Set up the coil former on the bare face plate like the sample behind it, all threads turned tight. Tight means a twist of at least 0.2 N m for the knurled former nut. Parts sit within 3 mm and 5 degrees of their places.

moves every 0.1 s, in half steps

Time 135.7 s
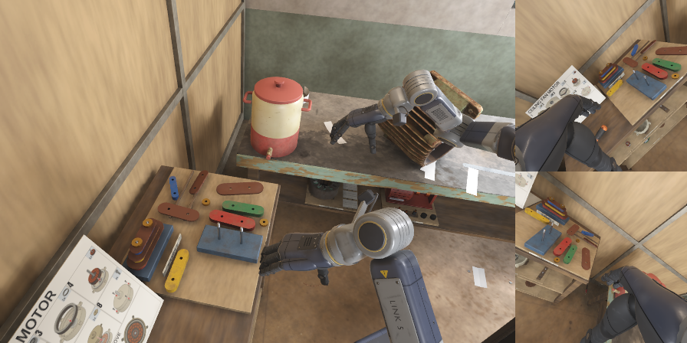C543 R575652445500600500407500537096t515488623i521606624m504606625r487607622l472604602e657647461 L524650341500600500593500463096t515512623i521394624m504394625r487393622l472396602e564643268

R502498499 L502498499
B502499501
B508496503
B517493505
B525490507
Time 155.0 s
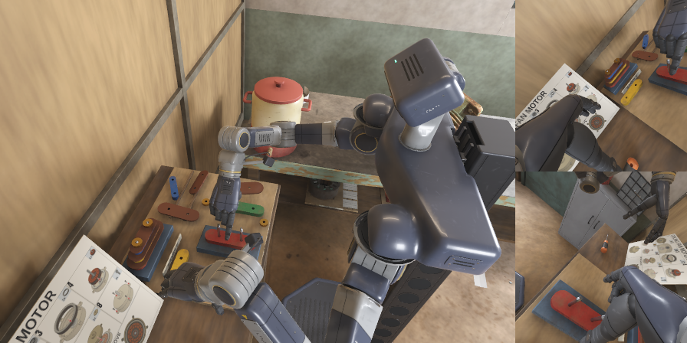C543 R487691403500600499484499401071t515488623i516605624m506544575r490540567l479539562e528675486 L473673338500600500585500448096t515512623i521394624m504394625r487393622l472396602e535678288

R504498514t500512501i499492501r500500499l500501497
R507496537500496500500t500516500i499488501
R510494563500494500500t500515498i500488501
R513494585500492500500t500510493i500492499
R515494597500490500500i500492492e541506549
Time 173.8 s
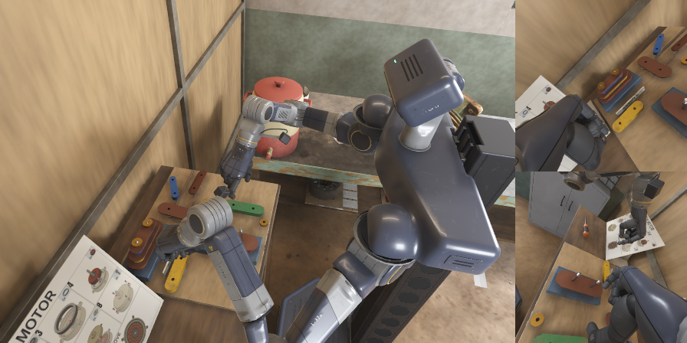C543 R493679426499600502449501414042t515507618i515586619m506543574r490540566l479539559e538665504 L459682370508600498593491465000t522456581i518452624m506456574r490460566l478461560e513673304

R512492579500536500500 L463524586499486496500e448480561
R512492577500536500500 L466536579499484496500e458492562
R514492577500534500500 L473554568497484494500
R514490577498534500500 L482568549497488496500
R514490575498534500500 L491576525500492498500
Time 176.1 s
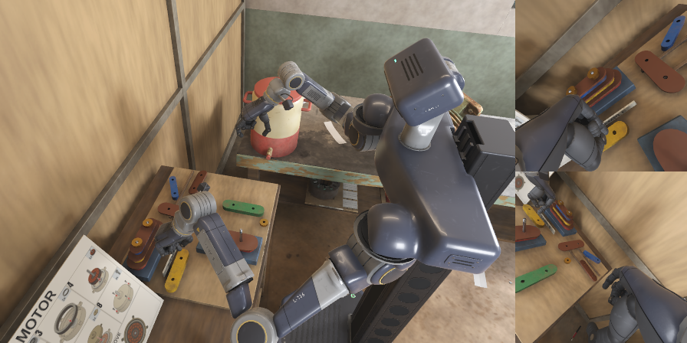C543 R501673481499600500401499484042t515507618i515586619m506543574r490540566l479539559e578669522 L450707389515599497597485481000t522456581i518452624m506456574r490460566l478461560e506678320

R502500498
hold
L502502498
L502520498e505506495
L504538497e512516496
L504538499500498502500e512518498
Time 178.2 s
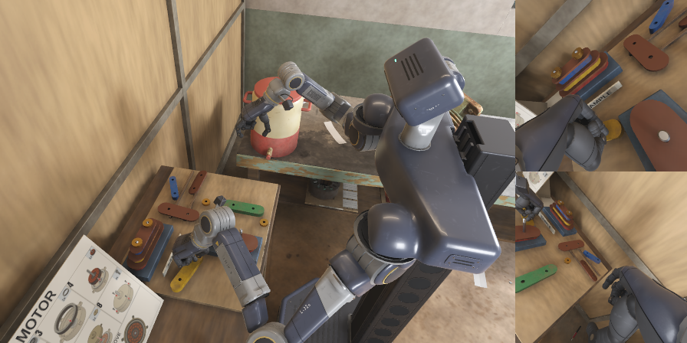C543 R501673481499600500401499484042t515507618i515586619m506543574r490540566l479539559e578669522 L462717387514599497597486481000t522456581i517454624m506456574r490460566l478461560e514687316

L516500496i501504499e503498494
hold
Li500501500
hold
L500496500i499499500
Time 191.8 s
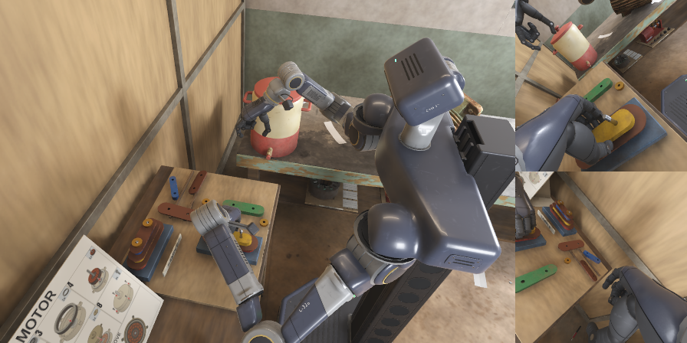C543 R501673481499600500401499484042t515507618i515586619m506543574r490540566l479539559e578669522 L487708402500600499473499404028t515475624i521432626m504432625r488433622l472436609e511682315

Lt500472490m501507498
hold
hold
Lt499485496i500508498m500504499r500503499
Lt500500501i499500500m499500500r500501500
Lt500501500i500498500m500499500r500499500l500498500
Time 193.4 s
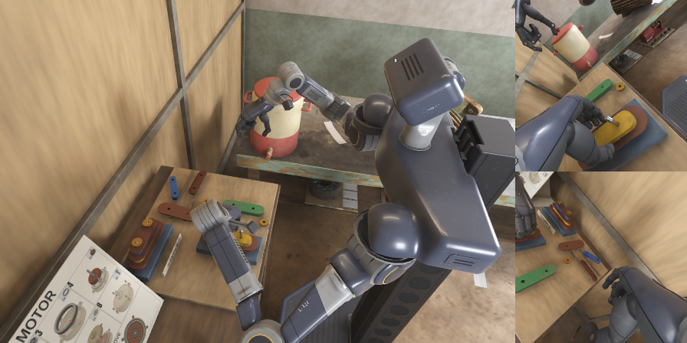C543 R501673481499600500401499484042t515507618i515586619m506543574r490540566l479539559e578669522 L487705403500600499473499404040t515481624i521426626m504426626r488425622l473424610e510681315

L502436498
L502438498
L502452500
L502470500e488478502
L502486498
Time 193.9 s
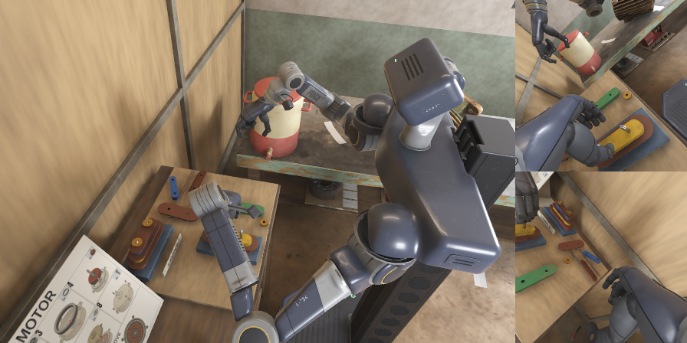C543 R501674481499600500401499484042t515507618i515586619m506543574r490540566l479539559e578669522 L487691403500600499473499404040t515481624i521426626m504426626r488425622l473424610e505674316

hold
hold
hold
Ri500501501m500500501
Rt500496503i501505504m500501512r500499505l500499501
Rt502489506i503513506m499512533r499502527l501498514
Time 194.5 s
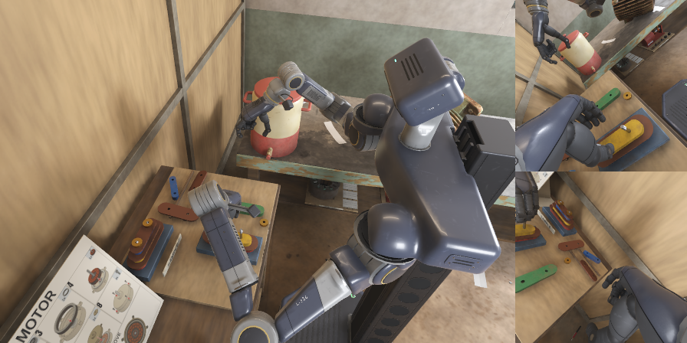C543 R501673481499600500401499484046t515505620i515590622m506543582r490539569l479538560e578669522 L487691402500600499473499404040t515481624i521426626m504426626r488425622l473424610e505673316

Rt501484505i505513505m498542546r498529551l499509538
Rt498486502i505510502m498554538r498556549l493542547
Rt499491500i504505500m499545517r499557528l491562529
Rt499496499i502504499m500527502r499539506l494551506
Rm500513499r500519498l499526494
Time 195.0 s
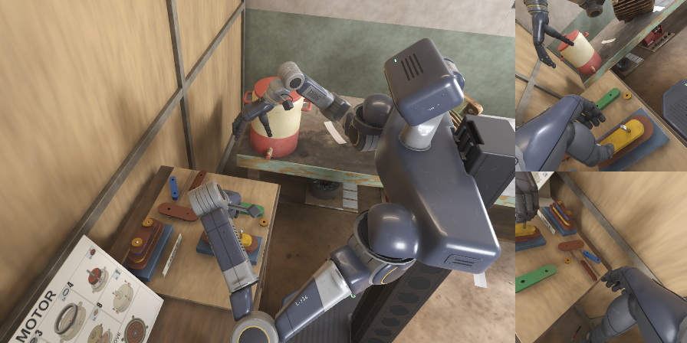C543 R501673481499600500401499484096t515488623i521605624m504602625r488600623l471596606e578669522 L487691402500600499473499404040t515481624i521426626m504426626r488425622l473424610e505673316

Rr500510498l501509496
R499498494500498500500t500507501i500492501m500493500r500497499l501486504 L502494498
R483502482500492500500t500515501i500484501m500488500r500488500 L501470492
R464508470500484500500t500517501i500485501m500488500 L498450484500496500500
R448512456500476500500t500514500i500488500m500488500r500488500 L494454471500484500500
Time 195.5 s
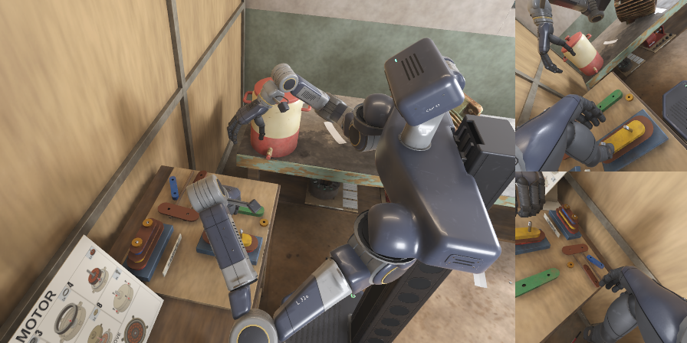C543 R496675477500600500403500475073t515504624i521590625m504594625r488594622l472584609e574669521 L487684400500600499476499403040t515481624i521426626m504426626r488425622l473424610e504670315

R436514446500470500500t500507500i500495500m500488500r500488500e436492486 L492466457500474500500
R430514441500466500500t500507500i500496500m500489500r500490500e429488481 L491476445500468500500
R430514441500466502500i500495500m500495500r500495500e428494473 L490484439500464500500
R430516441500466502500t500505500i500498500m500501500r500498500e429494469 L489490435502464500500
R428516443500466502500t501514499i500493500m500498500r500499500 L487492435500464500500
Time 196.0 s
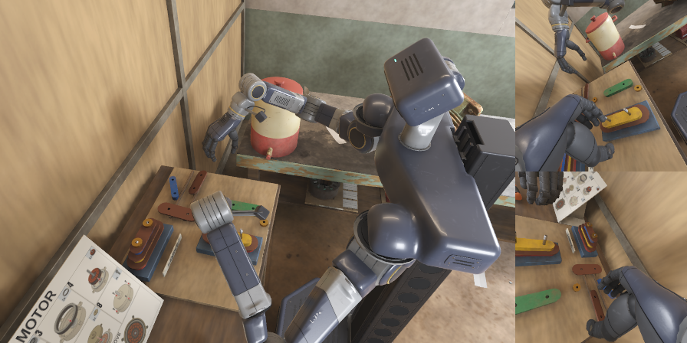C543 R475679461500600500416500446055t515513624i521583625m504583625r488583622l472584609e554666515 L483679384500600500509500400040t515481624i521426626m504426626r488425622l473424610e512670304

R428516443500466502500t500503500i500498500m500498500 L487492435500464500500e539500457
R430516441500468502500t500497500i500499500m500498500 L488492437500464500500e541500458
R430516441500468502500 L487492435500464500500e540502464
R430516443498466502500 L489492435500464500500e540502468
R430516445498466500500 L489492435500464500500e538502471
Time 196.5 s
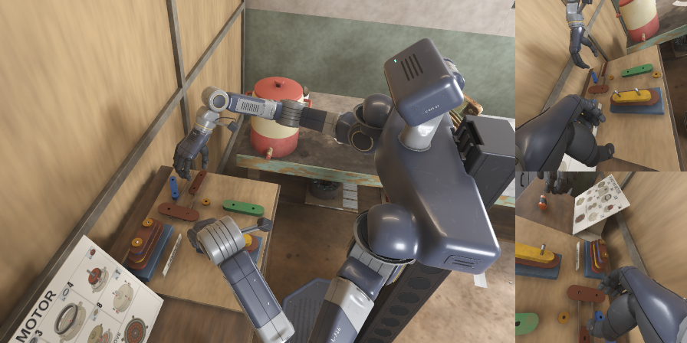C543 R455684444500600499438500421053t515513624i521581626m504581625r488582622l472584609e534663501 L479677366500600500543500410040t515481624i521426626m504426626r488425622l473424610e524671292

R433520448500466502500 L488492437500464500500e537500473
R444534455500466502500 L488492437500464500500
R457550465500468502500 L488490437498464500500
R473566479500472502500 L490492437498464500500
R489574491500476502500 L490492439500464500500
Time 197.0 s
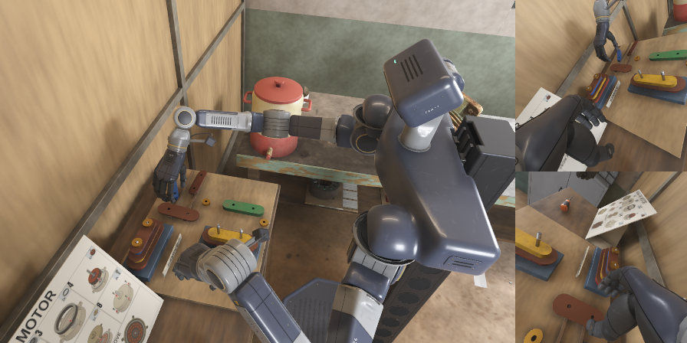C543 R442698434500600500465500406053t515512624i521581626m504581625r488582622l472584609e521661481 L475675348500600500572500430040t515481624i521426626m504426626r488425622l473424610e534671286

R498562500500484502500 L490492443500466500500
R502542502498490500500 L491492447500470500500e524492487
R502520502500494500500 L493492459500476500500e520490487
L496494472498484500500
L500498488
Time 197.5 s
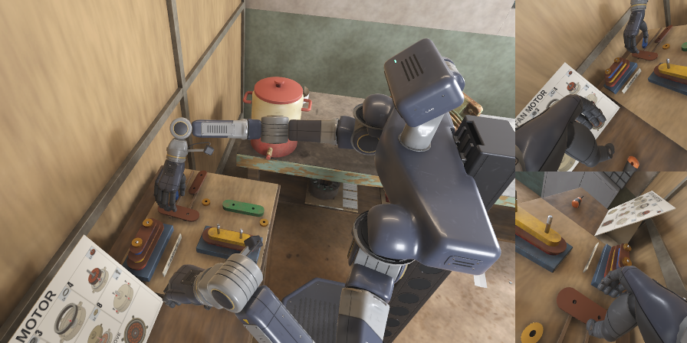C543 R442706434500600500472500404053t515512624i521581626m504581625r488582622l472584609e520663477 L473673336501600500585500448040t515481624i521426626m504426626r488425622l473424610e541670282

L502498500500498500500
hold
L502498502
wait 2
R504498503 L503498504
hold
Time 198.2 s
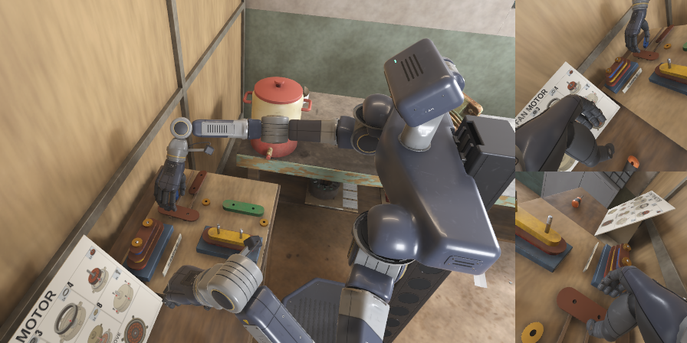C543 R442706434500600500472500404053t515512624i521581626m504581625r488582622l472584609e520663477 L473673336501600501586500448040t515481624i521426626m504426626r488425622l473424610e541670282

hold
hold
R502522502
R502544502
R502554502
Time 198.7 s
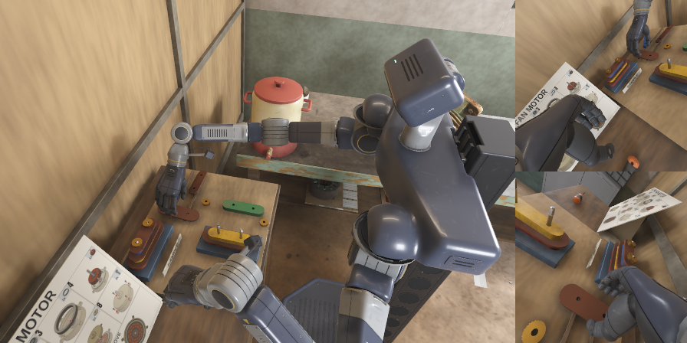C543 R442712434500600500472500404053t515512624i521581626m504581625r488582622l472584609e520666477 L473673336501600500586500448040t515481624i521426626m504426626r488425622l473424610e541670282

R502550502
R504538501
R504522501
hold
R502500502
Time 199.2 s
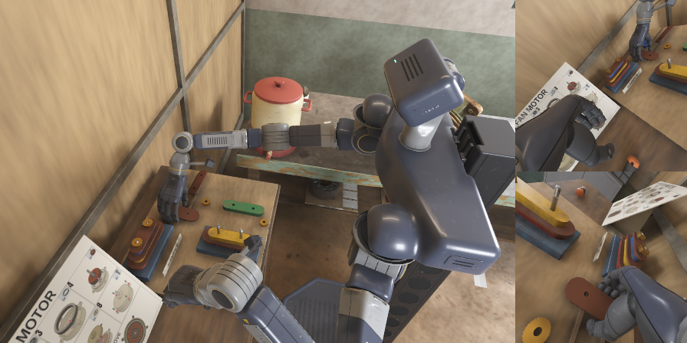C543 R442720434500600500472500404053t515512624i521581626m504581625r488582622l472584609e521669475 L473673336501600500586500448040t515481624i521426626m504426626r488425622l473424610e541670282

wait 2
Rt500504500i500496500m500496500r500496500l500496500
Rt500507500i500493500m500492500r500492500l500493500
Rt500510500i500495500m500498500r500494500
Ri500497499m500499499r500499500l500495500
Rt500510499i500496499m500498499r500499500l500496500
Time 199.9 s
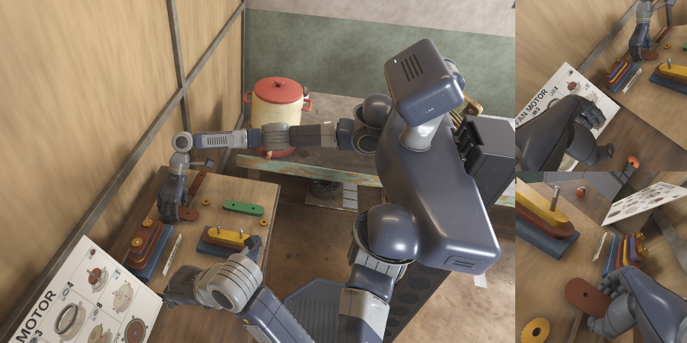C543 R441720434500600500472500404045t515518624i521577626m504578625r488578622l472577609e521669475 L473673336501600501586500448040t515481624i521426626m504426626r488425622l473424610e541670282

Ri500494499m500495499
Rt501510498i500493499
Rt501511498i500492499r500498499l500499500
Rt501513498m500495499
R504496501500502500500t501514498i499491499
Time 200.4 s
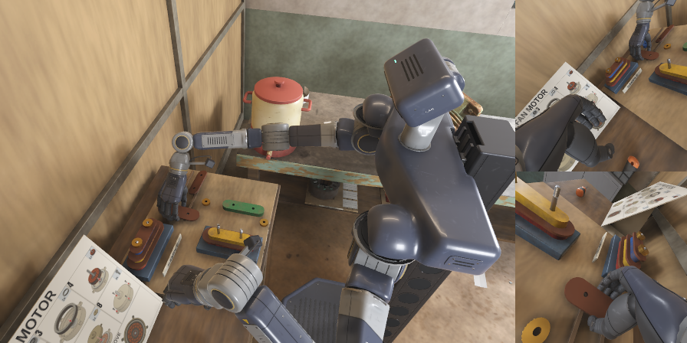C543 R441720434500600500472500404044t515518624i521577625m504577625r488577621l472574609e521669475 L473673336501600500586500448040t515481624i521426626m504426626r488425622l473424610e540670282

R504476501t501515497e497486508
R506452499t501517497i499490499m500494499
R519434489
R535428477498498500500t501519496i500489498r500498500
R556438464498496500500
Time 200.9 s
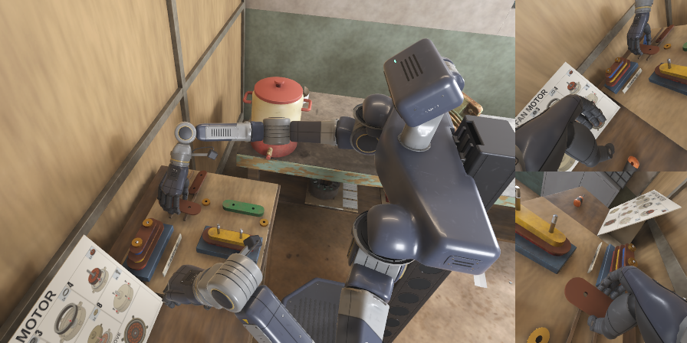C543 R445707432500600500471500404043t515519624i521576625m504577625r487577621l472574609e522667480 L473673336501600500586500448040t515481624i521426626m504426626r488425622l473424610e540670282

R571452454500496500500t501521496i500488498m500493499e521510534
R576460450t501522495i500487498r500498500e518508528
R576462448500496498500t501523495e515506520
R578464447t501524494i500486497m501492498r500497500
R576464448500496500500t501525494
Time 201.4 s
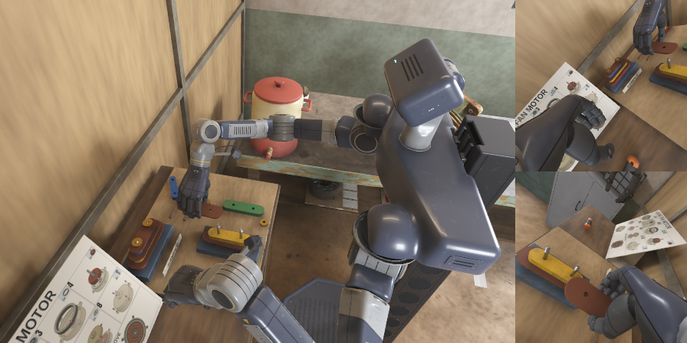C543 R465696418500600500474500403043t515519624i521576625m504577626r487577621l472574609e527669488 L473673336501600500586500448040t515481624i521426626m504426626r488425622l473424610e540670282

R574462452500496500500t501526493i500485497
R572466452498496498500t501528493i499485497
R563482459t501529492i499484497m500491498r501496500e500498500
R552498467500498500500
R539510475500498500500t502531491i500483497
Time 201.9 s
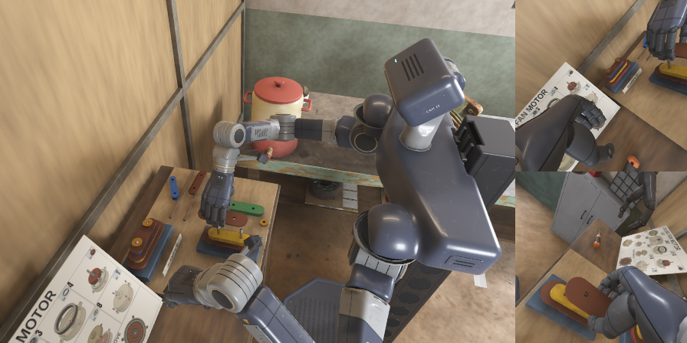C543 R483689405499600500477500403042t515519624i521576625m504576625r488576622l472574609e528670488 L473673336501600500586500448040t515481624i521426626m504426626r488425622l473424610e540670282

R532516480
R519510489t502533490i500481496m500490497r500495499
hold
Rt502534489i499480496m500489497
hold
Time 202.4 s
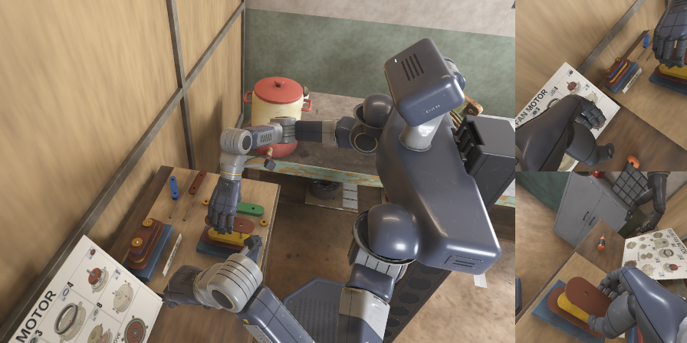C543 R487692402500600500478500403042t515519624i521576625m504576625r488576622l472574609e528672488 L473673336501600500586500448040t515481624i521426626m504426626r488425622l473424610e540670282

hold
hold
R502500502t502532490i500481496m501490497
R500500502
Rt501531491i500482496
hold
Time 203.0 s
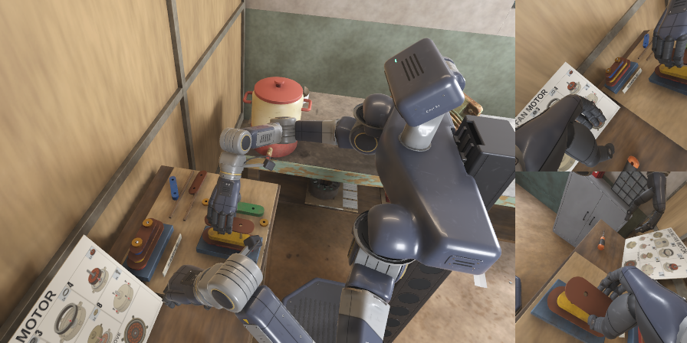C543 R487692402500600500478500403042t516519624i521576626m504576625r488576622l472574609e528672488 L473673336501600500586500448040t515481624i521426626m504426626r488425622l473424610e540670282

hold
R504504501501496504500t501530491r500496499
R506508501503492504500
R504510501502494502500
R502510502500498502500
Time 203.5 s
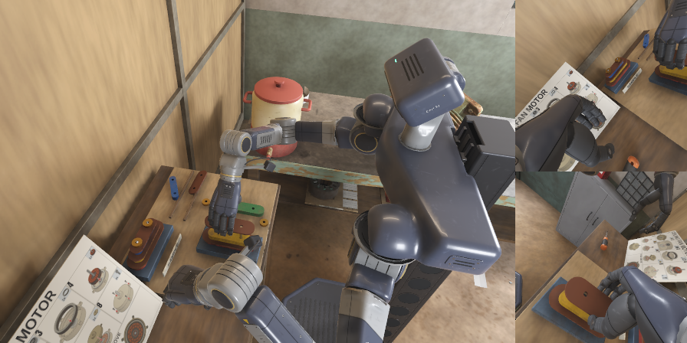C543 R487694402498600501481500402042t516519624i521576626m504576625r487576622l472574609e529673488 L473673336501600500586500448040t515481624i521426626m504426626r488425622l473424610e540670282

R502506502
hold
hold
R504500501
R504504501502500498500
R502508502
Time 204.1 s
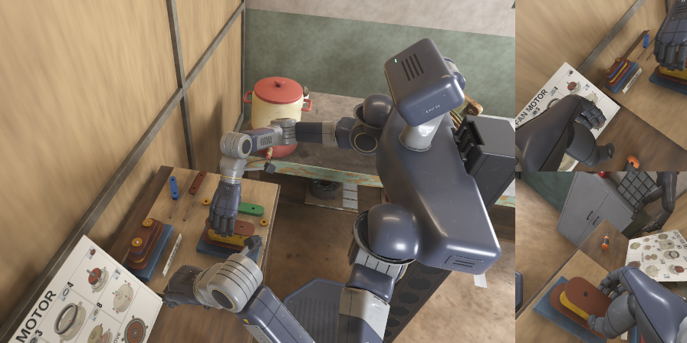C543 R487695403499600501481501402042t516519624i521576626m504576625r487576622l472574609e529673488 L473673336501600500586500448040t515481624i521426626m504426626r488425622l473424610e540670282

R502508502
R502508502
R502508502
R502510502
R502510502
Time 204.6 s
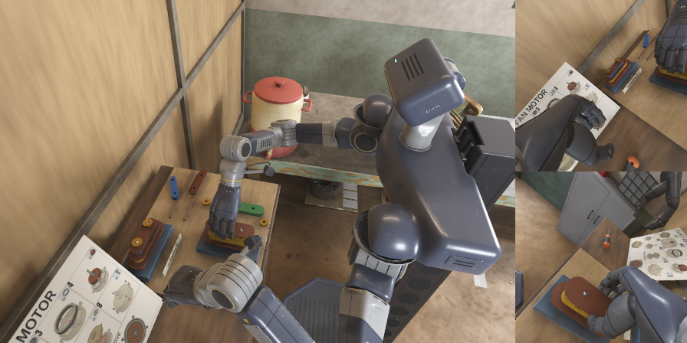C543 R487698402499600501481501402042t516519624i521576626m504576625r487576622l472574609e530675488 L473673336501600500586500448040t515481624i521426626m504426626r488425622l473424610e540670282

R502508502t500530491
R502508502
R502510502
R502510502
R502506502
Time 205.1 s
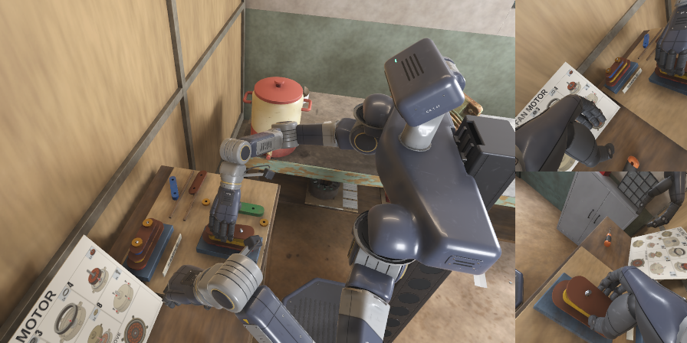C543 R487701402499600501481501402042t515519624i521576625m504577625r487575621l472574609e530677487 L473673336501600500586500448040t515481624i521426626m504426626r488425622l473424610e540670282

hold
hold
R502514502
R504526501e506508503
R502526502
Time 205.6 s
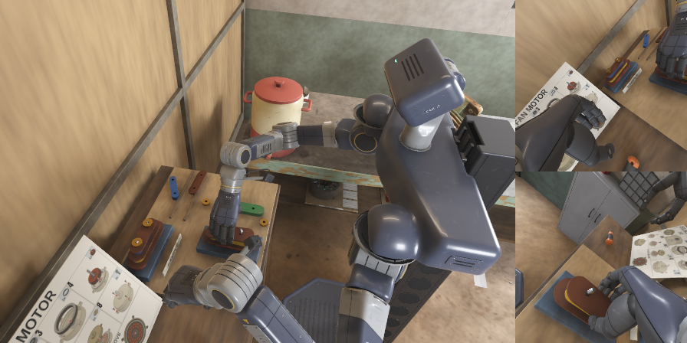C543 R487705402499600501481501402042t515519624i521576626m504577625r487573621l472574609e531678488 L473673336501600500586500448040t515481624i521426626m504426626r488425622l473424610e540670282

R502516502
Rr501500501
hold
R502504502
hold
R502498502500500500500
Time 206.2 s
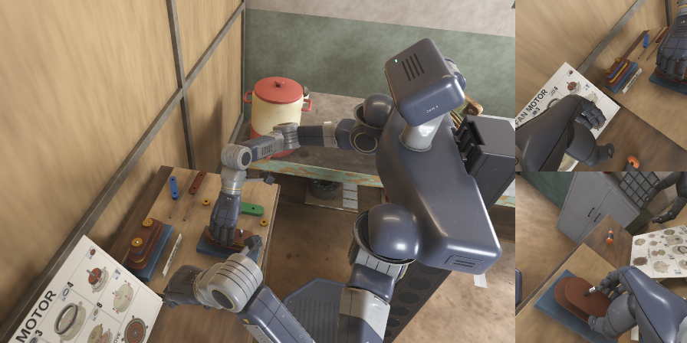C543 R487706402497600501481501402042t515519624i521576626m504577625r488574620l472574609e532679488 L473673336501600500586500448040t515481624i521426626m504426626r488425622l473424610e540670282

hold
hold
hold
R502498502500500500500
hold
hold
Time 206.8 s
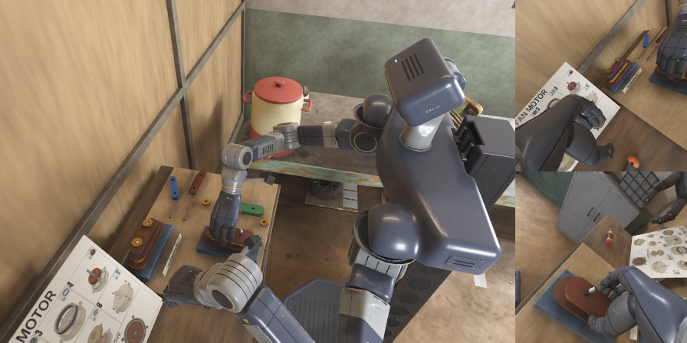C543 R487705402497600501481501402042t515519624i521576626m504577625r488574621l472574609e532679488 L473673336501600500586500448040t515481624i521426626m504426626r488425622l473424610e540670282

hold
Rt502529491i499483496m500490497r500500501
Rt501514497i500492499m500495499
Rt500499500i500501500m500501500r500501500
Rt500498500i500502500m500502500r500502500l500502500
Rt500497500i500503500m500503500r500503500l500504500
Rt500497500i500503500m500503500r500505500l500505500
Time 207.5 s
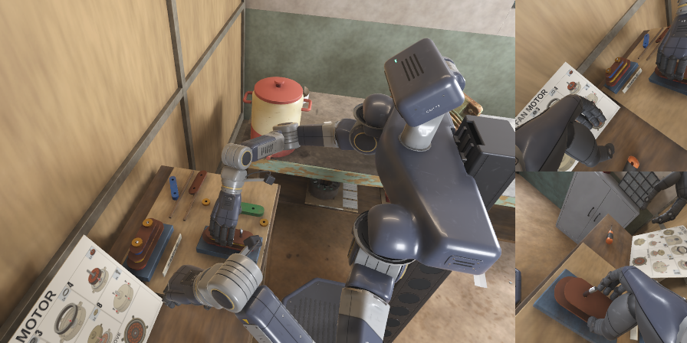C543 R487706402497600501481501402048t515516624i521579626m504580626r488576621l472576609e532679488 L473673336501600500586500448040t515481624i521426626m504426626r488425622l473424610e540670282

Rt500494500i500504500m500504500r500506500l500508500
Rt500496500i500501500m500501500
Rr500502501
Rr500501501
hold
R502490502500500498500t500501500
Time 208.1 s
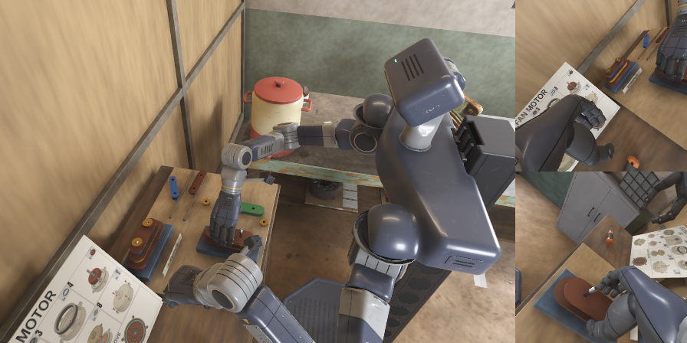C543 R487705402497600501481501402054t515512624i521581626m504581626r488581622l472583609e532679488 L473673336501600500586500448040t515481624i521426626m504426626r488425622l473424610e540670282

R502474502
R504458501500500498500
R504444501
R502446502
R502458500
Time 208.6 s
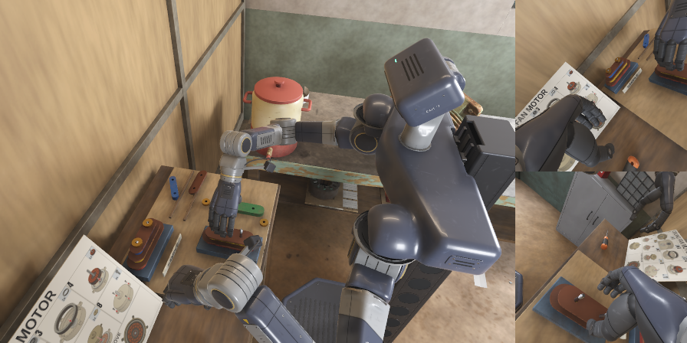C543 R487693403499600501481501402053t515513624i521581626m504581626r488581622l472583609e529673488 L473673336501600500586500448040t515481624i521426626m504426626r488425622l473424610e540670282

R502474500
hold
hold
R499498506500502500500t500501500i500499500m500499500r500499500l500499500
R487498520500508500500t500509500i500491500m500490500r500491500l500491500
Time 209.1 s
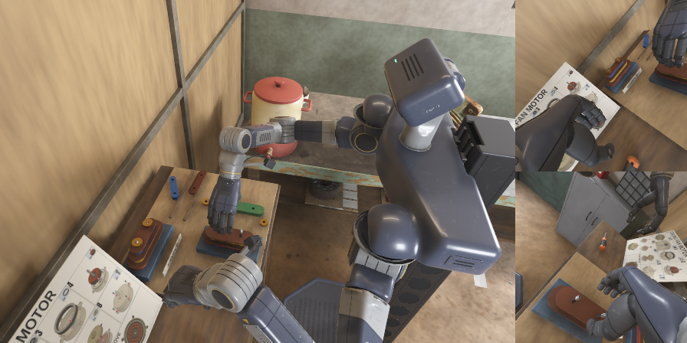C543 R486691403499600501480501402052t515513624i521580626m504581626r488581622l472582609e528671487 L473673336501600500586500448040t515481624i521426626m504426626r488425622l473424610e540670282

R470496536500516500500t500504500i500498500m500498500r500494500l500494500e506492515
R455496554500524500500t501516498i499492499m500496499r500494500l500495500e511490523
R442496566500528500500t500504500i500494500m500494500r500495500l500496500e513492524
R437494571498530500500i500494500m500495500r500495500l500495500e511492521
R437494573500532502500t500499501i500497500m500495500e511494519
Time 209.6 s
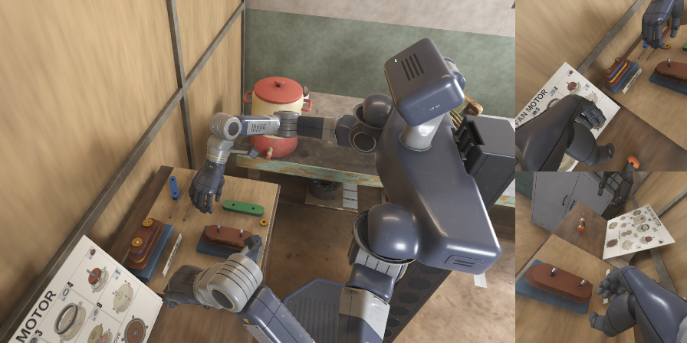C543 R471690419500600501456501410033t515523624i521570626m504571626r488570622l472572609e531669493 L473673336501600500586500448040t515481624i521426626m504426626r488425622l473424610e541670282

R437494573500532502500t500509499i500495499m500498499e506488515
R435494573500532500500t502521494i500489497m500495498
R435494573500534500500t500503500i500498500m500498500
R435494573500534502500t499492502i500504501m500500501
R435494573500532502500
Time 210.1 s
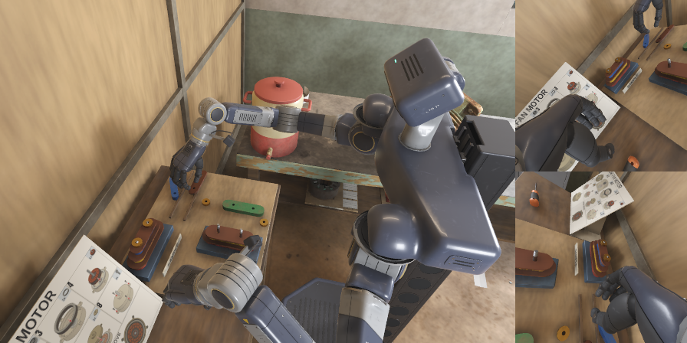C543 R452689440500600501430501429025t515528624i521567625m504569625r488570622l472572609e531666496 L473673336501600500586500448040t515481624i521426626m504426626r488425622l473424610e541670282

R437496573500532500500e492478499
R437496573500532500500t500498500e490472497
R439498571500532502500
R446512562500534502500
R454534550500534502500
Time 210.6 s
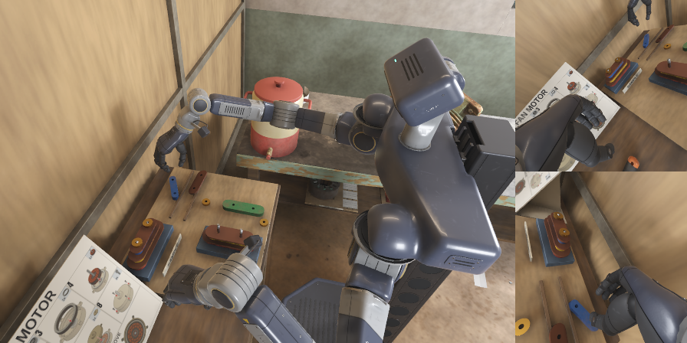C543 R435690458501600500411501454029t515524624i521569625m504569625r488570622l472572609e529660494 L473673336501600500586500448040t515481624i521426626m504426626r488425622l473424610e541670282

R470556534500530502500
R488572518500524502500
R499564506500518500500
R502544502500512500500
R502522500500506502500
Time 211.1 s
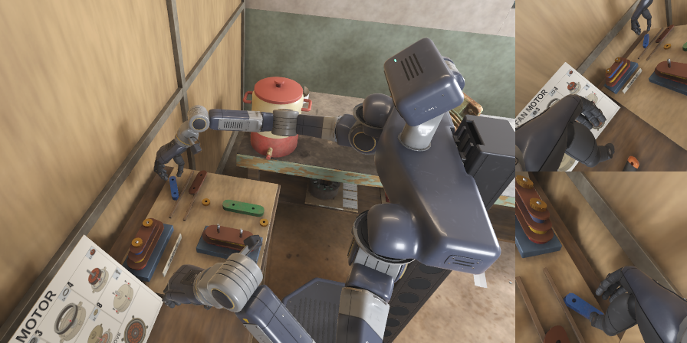C543 R432706462500600500404500471030t515524624i521569625m504569625r488570622l472572609e530667493 L473673336501600500586500448040t515481624i521426626m504426626r488425622l473424610e541670282

hold
hold
hold
R504522499e500506498
R504544497e501514496
R502552500
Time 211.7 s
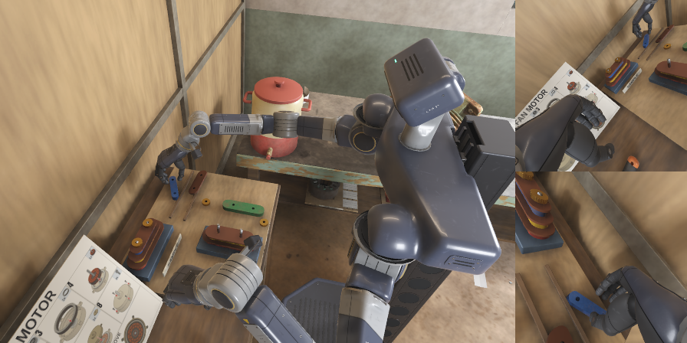C543 R432711462500600500404500472030t515524624i521569625m504569625r488570622l472572609e531670493 L473673336501600500586500448040t515481624i521426626m504426626r488425622l473424610e541670282

R502548500498500500500
R504538499
R504522499
R502510500
hold
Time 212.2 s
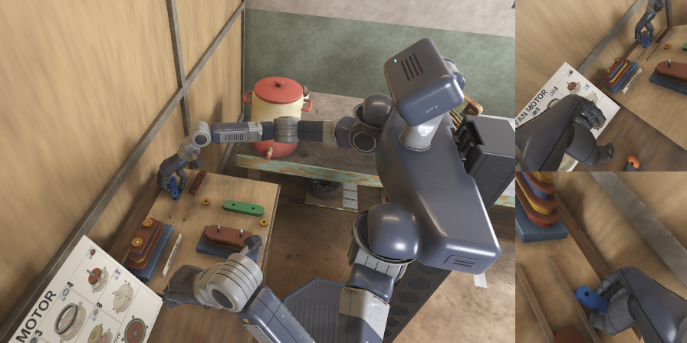C543 R432720462500600499404500472029t515525624i521569625m504569625r488570622l472572609e532674491 L473673336501600500586500448040t515481624i521426626m504426626r488425622l473424610e541670282

hold
hold
Rt500509500i500492500m500491500r500491500l500491500
Rt501504499i500498499m500499499r500494500l500494500
Rt501515496i500492498m500496498r500494500l501494500
Rt503527490i499487496m500493497r500496500l501497500
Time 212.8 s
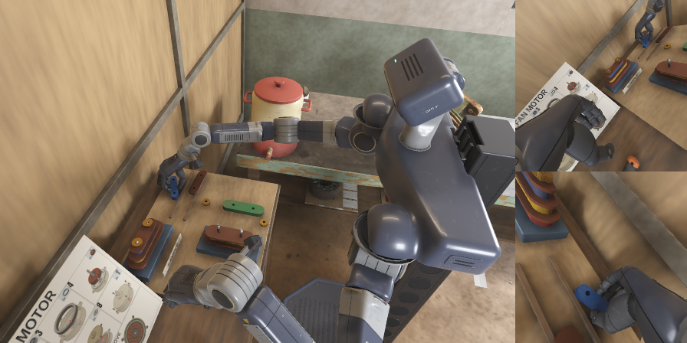C543 R432720461500600499404500472020t516530624i521566625m504565624r488564622l472565609e532674491 L473673336501600500586500448040t515481624i521426626m504426626r488425622l473424610e541670282

Rt503533486i499482494m500490497r500495498
Ri499481494r500493498
Rt502530487i500480493m500490496l500499500
Rr501495498
Rr501495498
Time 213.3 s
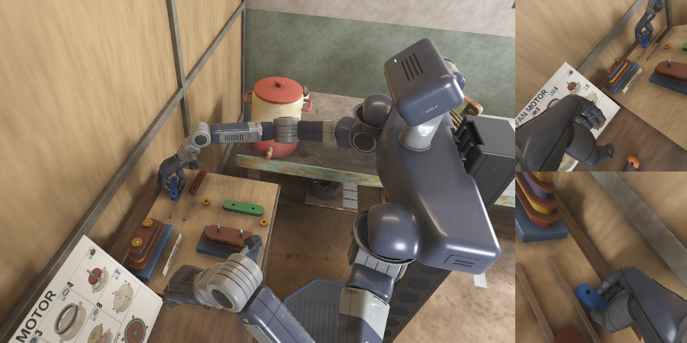C543 R432720461500600499404500472018t516532624i521565625m503564625r487562622l473562609e532674491 L473673336501600500586500448040t515481624i521426626m504426626r488425622l473424610e541670282

hold
hold
R502474502
R506450499
R515436488500494500500
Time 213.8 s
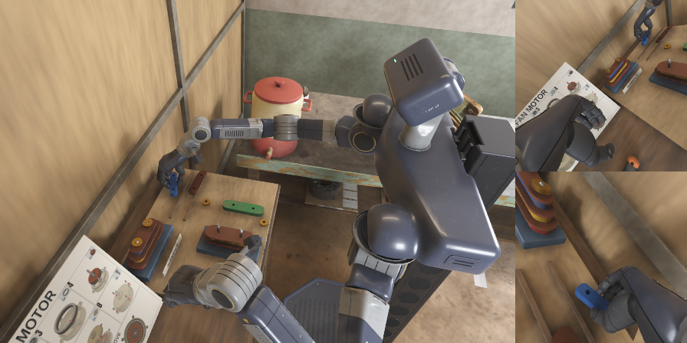C543 R433713461500600500404500471018t516532624i522565625m503564625r488562622l473562609e531672492 L473673336501600500586500448040t515481624i521426626m504426626r488425622l473424610e541670282

R529434472500486500500t500531486e500474516
R545446456500476500500
R557464444500470500500
R560472438500466498500
R562472435500464498500
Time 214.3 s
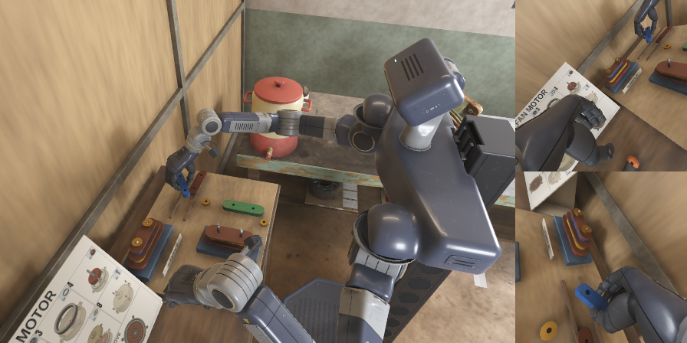C543 R444702448500600500413500450018t516532624i522565625m503564625r488562622l473562609e533670496 L473673336501600500586500448040t515481624i521426626m504426626r488425622l473424610e541670282

R562472435500466500500
R562472435498466500500e500498502
R564472435498466498500e496494499
R562472437500466498500e493494495
R562472435500466500500t499530486
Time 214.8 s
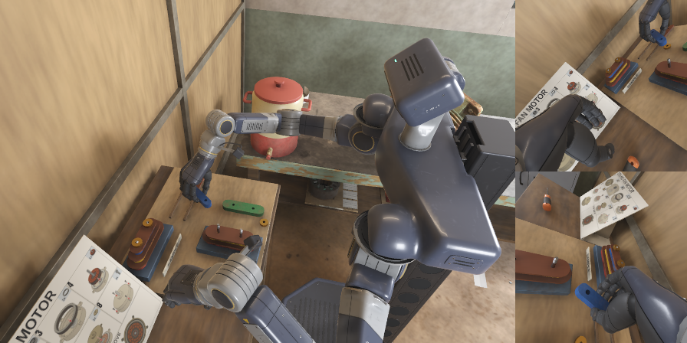C543 R463694428500600500437500422018t516532624i522565625m503564625r488562622l473562609e534670496 L473673336501600500586500448040t515481624i521426626m504426626r488425622l473424610e540670282

R562472435500466500500
R562472435500466500500
R562472437500466498500
R557478442498468498500e483492482
R550486449498472500500e486492484
